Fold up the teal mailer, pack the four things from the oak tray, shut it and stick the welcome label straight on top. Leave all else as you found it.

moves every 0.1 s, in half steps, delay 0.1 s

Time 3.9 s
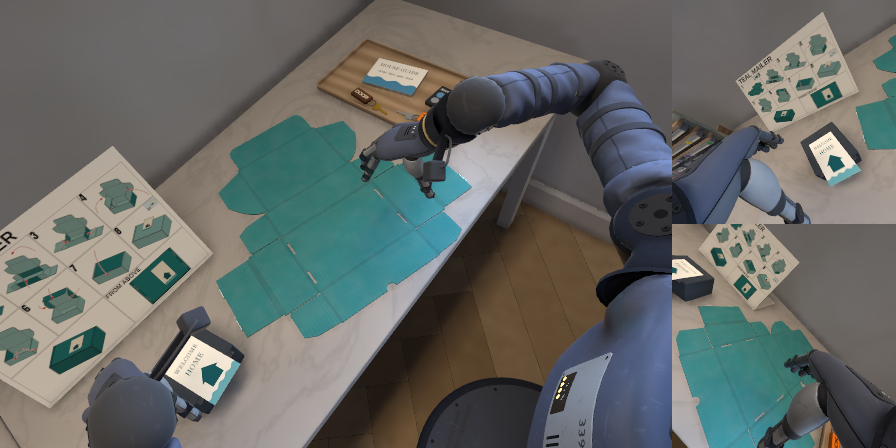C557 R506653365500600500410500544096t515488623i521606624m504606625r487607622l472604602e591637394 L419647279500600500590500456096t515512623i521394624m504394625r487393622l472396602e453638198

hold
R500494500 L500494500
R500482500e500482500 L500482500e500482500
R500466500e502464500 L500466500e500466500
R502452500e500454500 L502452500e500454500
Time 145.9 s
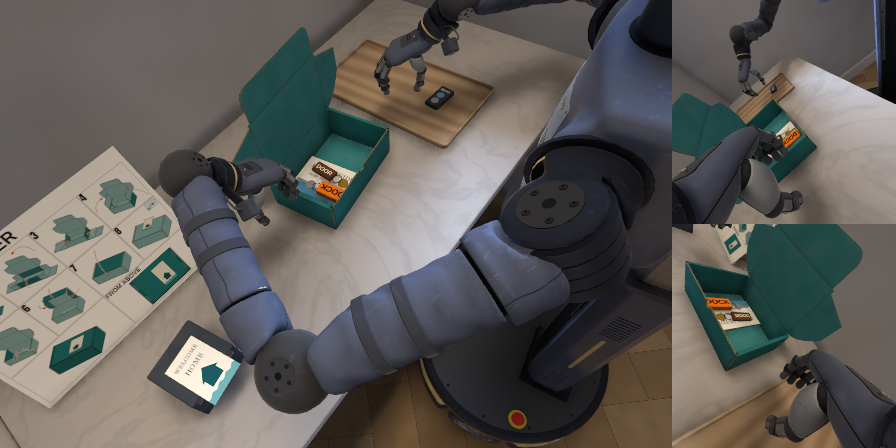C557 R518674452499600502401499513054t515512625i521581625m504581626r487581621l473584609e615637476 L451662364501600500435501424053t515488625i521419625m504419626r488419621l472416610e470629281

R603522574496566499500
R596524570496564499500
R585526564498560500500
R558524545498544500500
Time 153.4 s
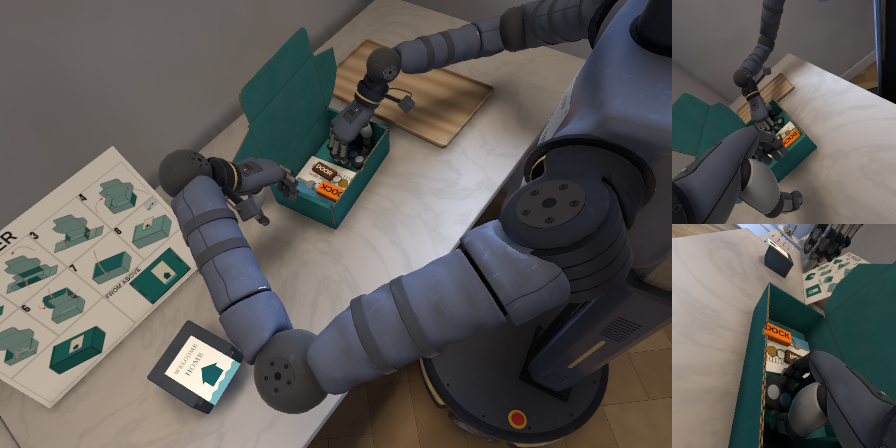C557 R485698422499600499417498444038t515517624i521570625m504570625r487570622l473566609e579653463 L450662364501600500435501424053t515488625i521419625m504419626r488419621l472416610e470629281

Rt500496500i500504500m500504500r500505500l500505500
Ri500506500m500506500r500507500l500512500
Rt500499500l500511500
Rt500501500
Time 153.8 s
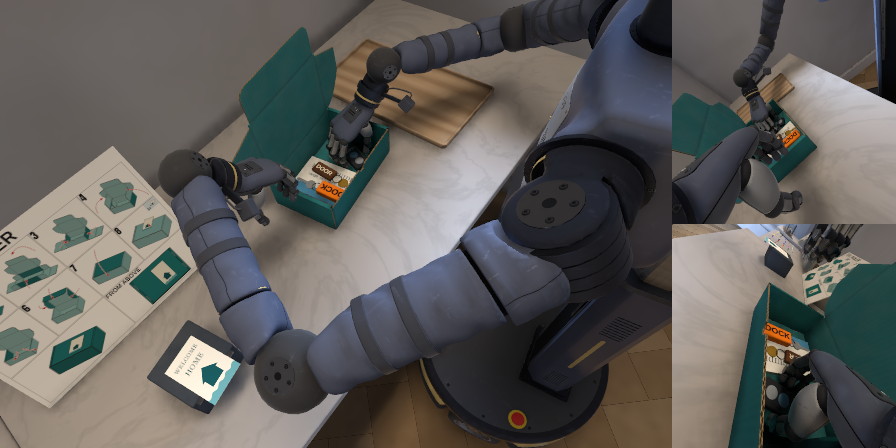C557 R485698422499600499417498444047t515514625i521576625m504576625r487577622l473576610e579653463 L450662364501600500435501424053t515488625i521419625m504419626r488419621l472416610e470629281

hold
hold
Rt500501500
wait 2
R500480500 L491488506505508503500
R502456502500496500500 L480478510509518504500
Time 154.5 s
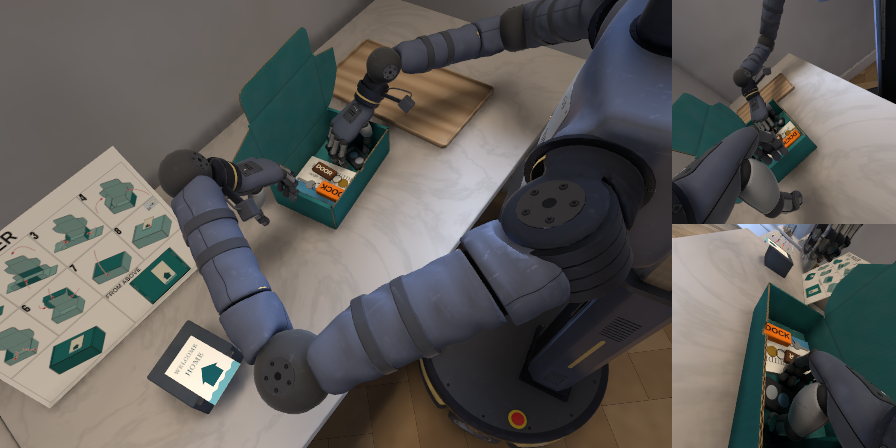C557 R485698422499600499417498444047t515516624i521577625m504578625r487578622l473580609e579653463 L450661364501600501435501424053t515488625i521419625m504419626r488419621l472416610e470629281

R503432505500472500500 L474472514511520506500
R506418509500448500500t500497500i500504500m500504500r500503500l500504500 L477472515511520506500
R508408519503438504500 L476474513509520506500
R512406528503438505500r500503500 L474474514509520506500
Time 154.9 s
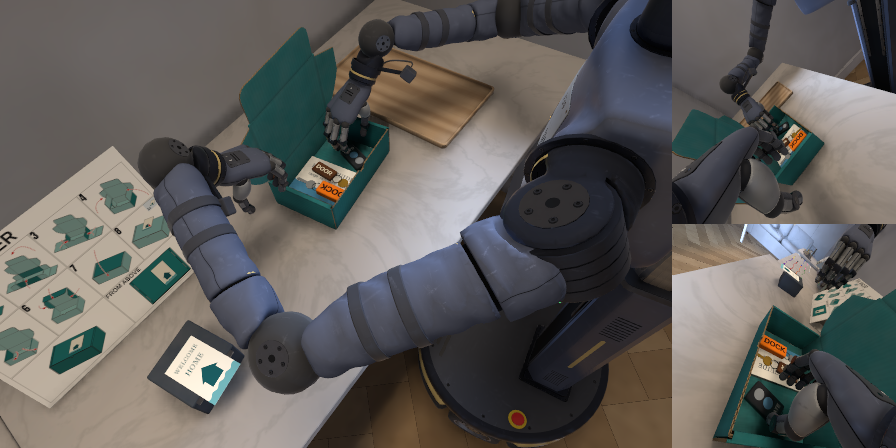C557 R486683424498600499434498425050t515514624i521579625m504580626r487580622l473583609e576647466 L445656367497600509424504435053t515488625i521419625m504419626r488419621l472416610e468627286

R516406550506446509500 L476474513512520508500
R520406567507452515500 L477474515512522508500
R519414580506454519500 L476474513509522506500
R512420587504456520500 L476472513509520506500
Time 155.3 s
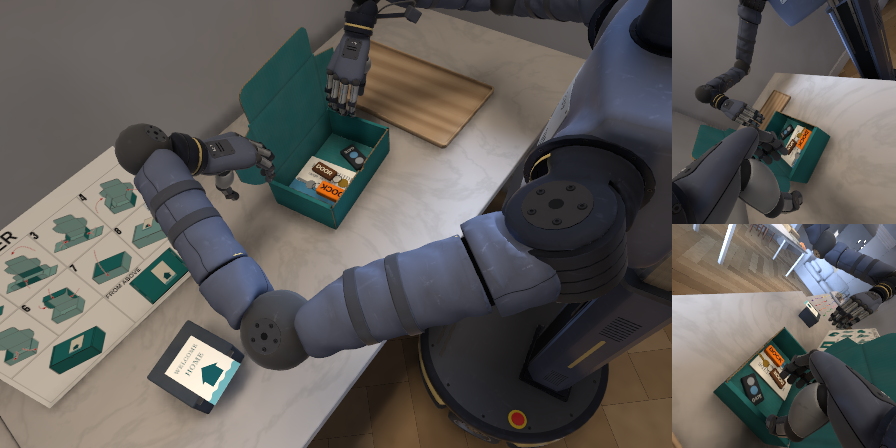C557 R489663435489599502467498406054t515513624i521581625m504582625r487582622l473584609e573637471 L439650370494598518415504448053t515488625i521419625m504419626r488419621l472416610e466625292

R501430594502458518500 L474474514511520506500
R494436597500458518500 L474476514511520506500
R489444594500460518500 L476476513509518506500
R491450586499464516500 L480478510509516506500
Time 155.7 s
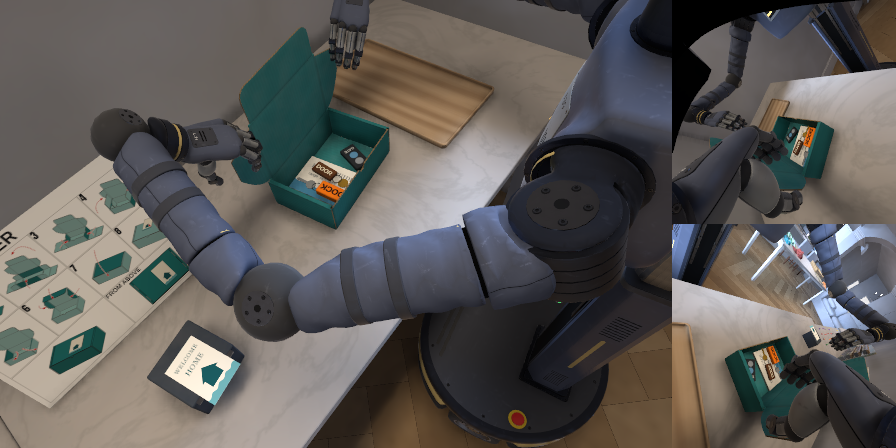C557 R489648455474597497499496400054t515513624i521581625m504582625r487582622l473584609e572628474 L434645373494596527408504462053t515488625i521419625m504419626r488419621l472416610e464621300

R495466556500476510500 L487484507505512503500
R497484525501488506500 L493492504502506502500
R498496509
hold
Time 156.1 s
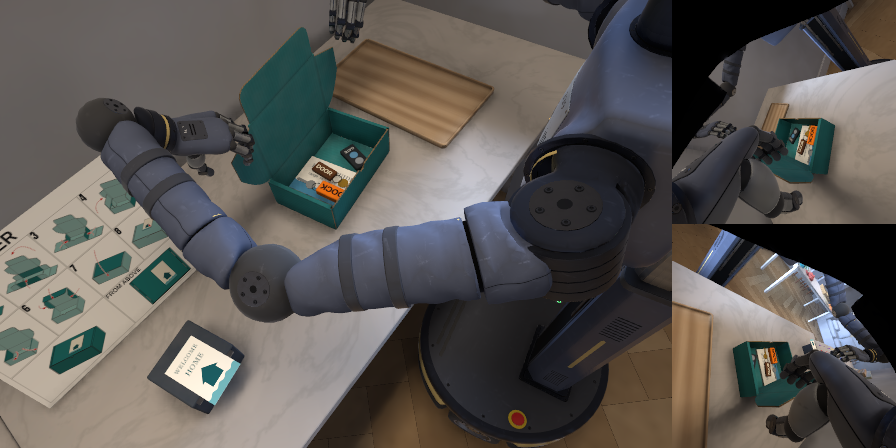C557 R487642466468594492514496401054t515513624i521581625m504582625r487582622l473584609e566622474 L431642375494595531405504469053t515488625i521419625m504419626r488419621l472416610e463618304

hold
hold
hold
R488514484500498500500 L508514517500504502500
R475528468500494502500 L516528536500506502500e502508518
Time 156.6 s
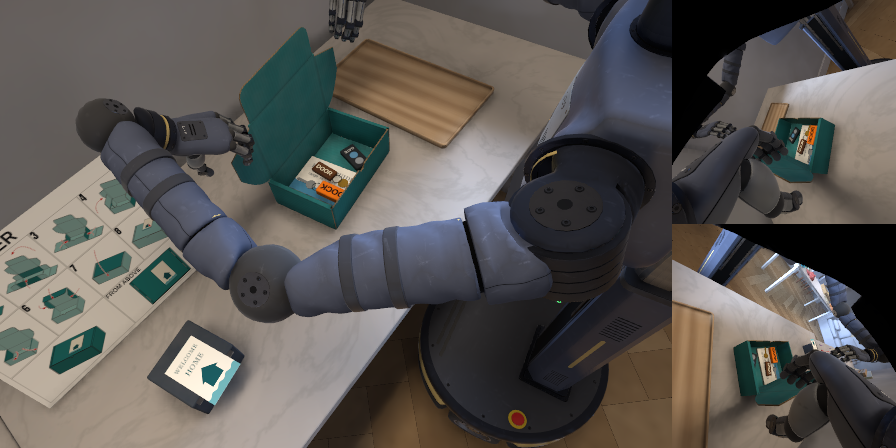C557 R487642465468594492514497401054t515513624i521581625m504582625r487582622l473584609e566621474 L431642375493595531405503469053t515488625i521419625m504419626r488419621l472416610e463618304

R468536464500492502500 L520536545502508502500e503510522
R468536466500492502500 L517536543502508502500
R468534464500492502500 L519536541500508502500
R472530465502494502500t500505500i500496500m500496500r500496500l500496500 L518530539500506502500t500495500i500504500m500505500r500504500l500503500
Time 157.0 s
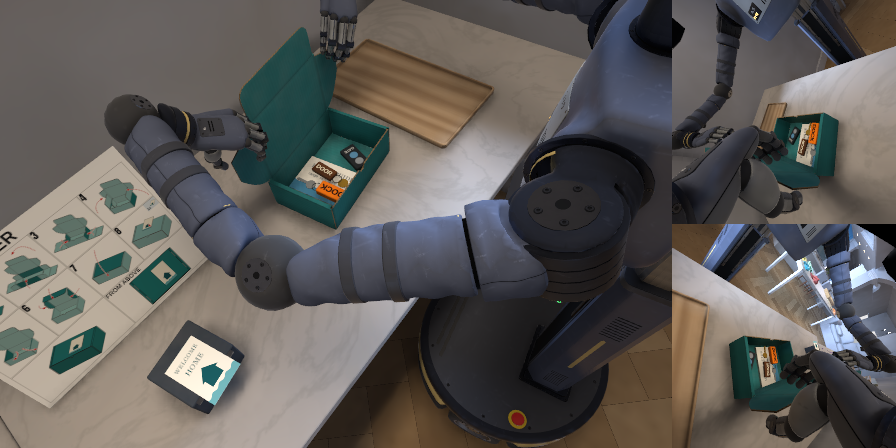C557 R480649458468594490520497402054t515513624i521581625m504582625r487582622l473584609e561624471 L435650384494595532403502474053t515488625i521419625m504419626r488419621l472416610e464620309

R484518475502502502500t500506500i500495500m500495500r500495500 L516518525502498500500t500499500i500505500m500506500r500505500l500504500
R499506484500512500500i500495500m500495500r500495500l500496500 L514506507500488500500i500505500m500506500
R508500488500516500500t500504500i500495500m500495500r500495500l500496500e525508513 L514500499500484500500i500505500m500506500r500504500l500504500
R509498486500516500500t500504500i500495500m500495500r500495500l500496500 L516496497500482500500i500505500m500506500r500504500l500504500
